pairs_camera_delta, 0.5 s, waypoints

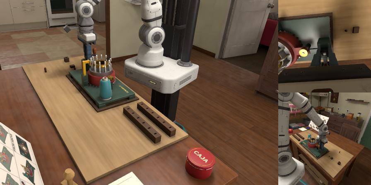R -253 -179 1128, -4 87 50, -56 -43 70, 20. Camera 527, 5 -87 -49

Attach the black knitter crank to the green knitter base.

position x=+0 y=+1 z=+1 rotation rx=-0.2 ry=-0.3 rz=+0.4 grip=+16
